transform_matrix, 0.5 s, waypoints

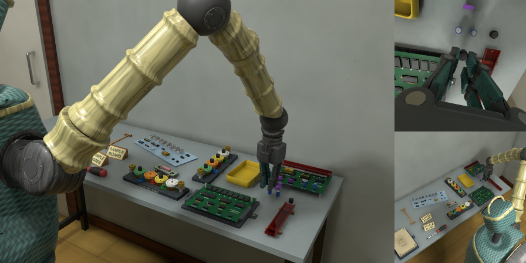R 594 -621 86, 1 0 -100, -20 -98 0, 15. Base. Camera -483 -908 715, 82 43 -38, 46 -89 0
matrix: 0.979 -0.203 0.010 0.594 -0.203 -0.979 -0.002 -0.621 0.010 0.000 -1.000 0.086; gripper: 0.015
base: 0.000 0.000 0.000

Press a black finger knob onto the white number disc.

matrix: 0.987 -0.163 0.010 0.542 -0.163 -0.987 0.005 -0.434 0.009 -0.007 -1.000 0.099; gripper: 0.009
